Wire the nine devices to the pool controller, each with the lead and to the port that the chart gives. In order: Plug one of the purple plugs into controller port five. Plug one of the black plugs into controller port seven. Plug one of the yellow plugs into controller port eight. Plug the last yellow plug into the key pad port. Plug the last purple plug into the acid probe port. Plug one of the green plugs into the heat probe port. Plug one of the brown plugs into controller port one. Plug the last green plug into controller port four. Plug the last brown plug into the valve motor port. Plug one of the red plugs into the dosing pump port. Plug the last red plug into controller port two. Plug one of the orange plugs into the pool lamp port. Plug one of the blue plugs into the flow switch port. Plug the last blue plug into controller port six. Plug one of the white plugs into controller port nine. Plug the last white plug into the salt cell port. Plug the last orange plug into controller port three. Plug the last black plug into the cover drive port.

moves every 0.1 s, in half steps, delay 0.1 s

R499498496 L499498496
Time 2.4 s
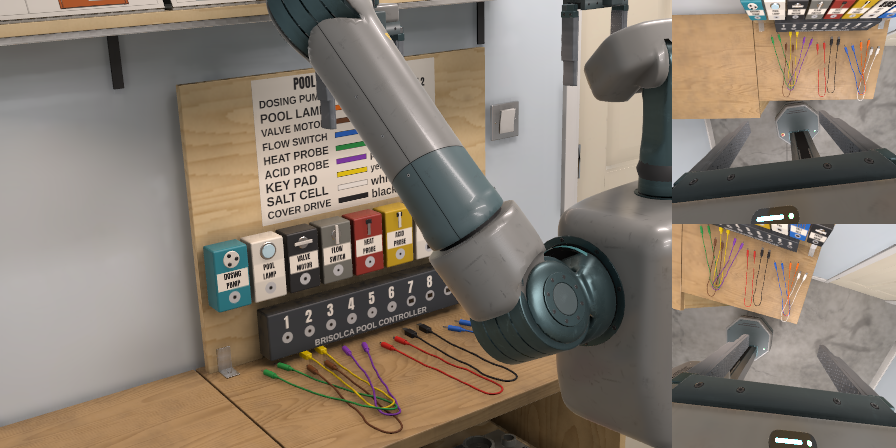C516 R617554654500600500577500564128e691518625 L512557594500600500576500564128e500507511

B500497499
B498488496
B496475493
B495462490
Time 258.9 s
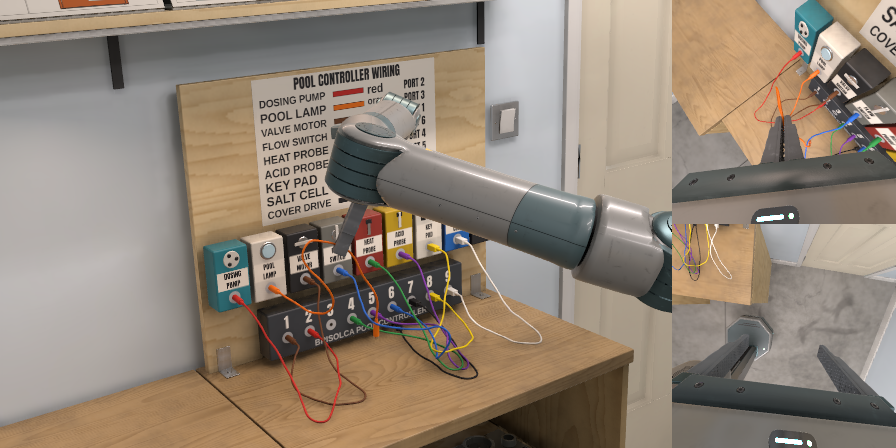C516 R694554684500600500584500554128e763519645 L499623632458591498495500600003e512563550

L576506507
L589508510e513488536
L591504507e516484537
L576482499
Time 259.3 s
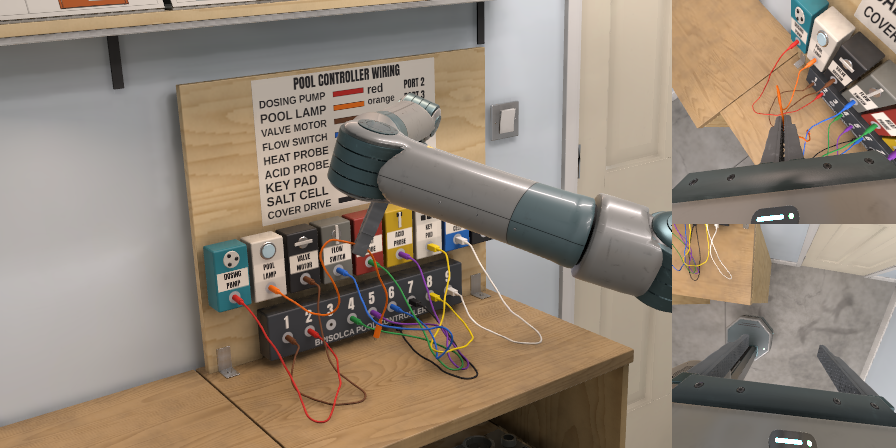C516 R694554684500600500584500554128e763519645 L510625634458591498496500600003e514561555

L559456487
L537432476502498499500
L523420469e511460480
L509416465e517444469
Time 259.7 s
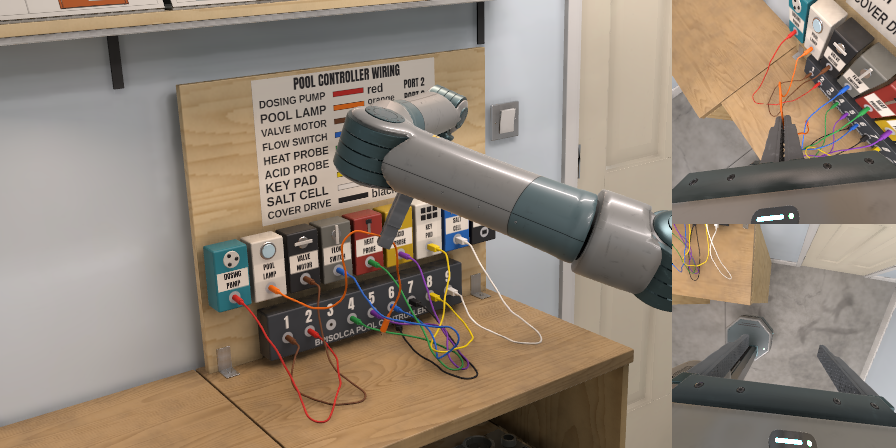C516 R694554684500600500584500554128e763519645 L519618632457590498495500600003e516557554

L497420464e518442464
L472440464
L445464465
L423484466
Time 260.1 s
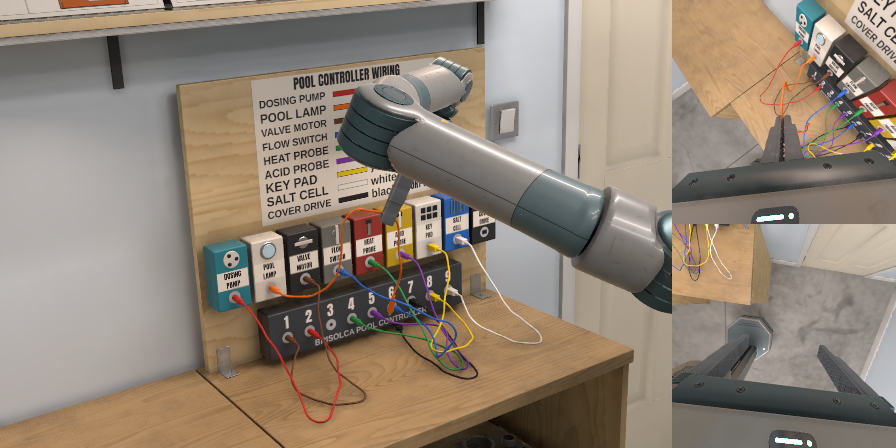C516 R694554684500600500584500554128e763519645 L519607628457591499495499600003e518550549

L415494468
L423498473
L438498477
L463498485
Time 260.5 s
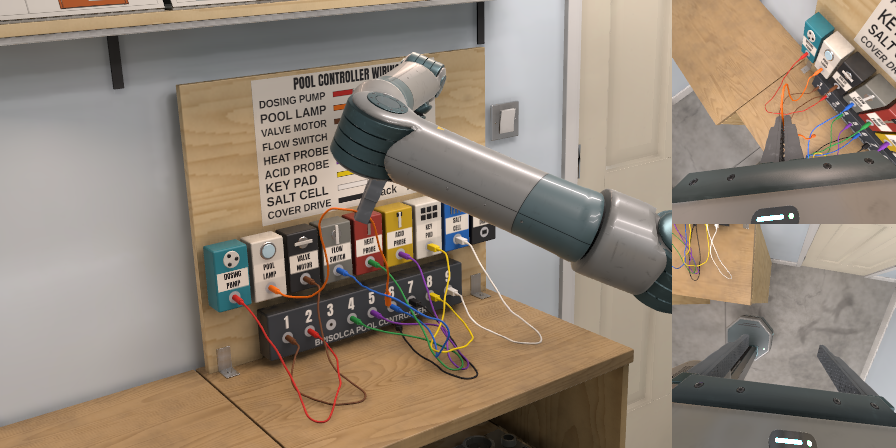C516 R694554684500600500584500554128e763519645 L507606623458591498495500600003e515553542

L481496490
hold
L499498498
hold
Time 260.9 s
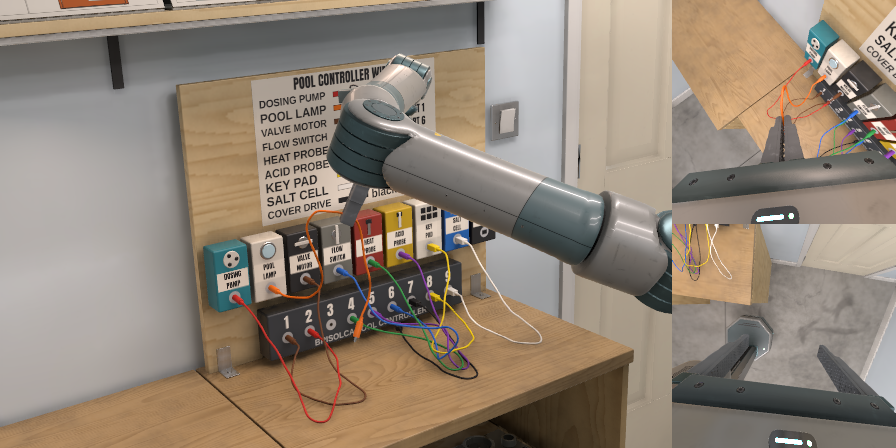C516 R694554684500600500584500554128e763519645 L502606621458591498495500600003e514554539

hold
hold
hold
hold
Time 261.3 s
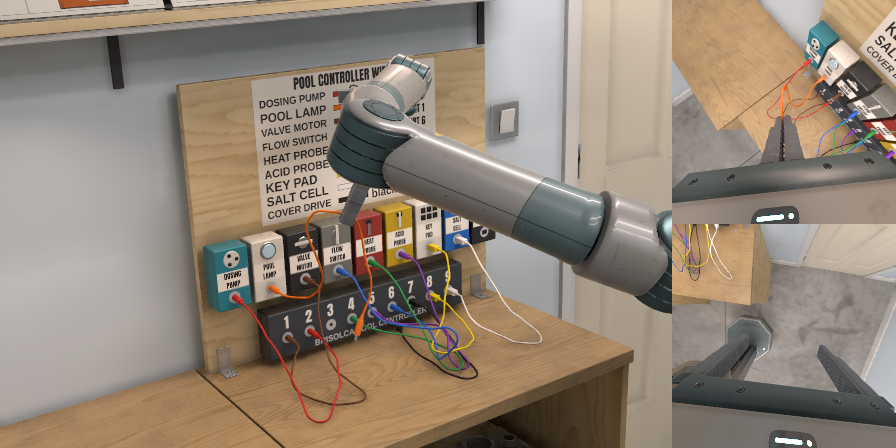C516 R694554684500600500584500554128e763519645 L502606621458591498495500600003e514554539

hold
hold
hold
hold
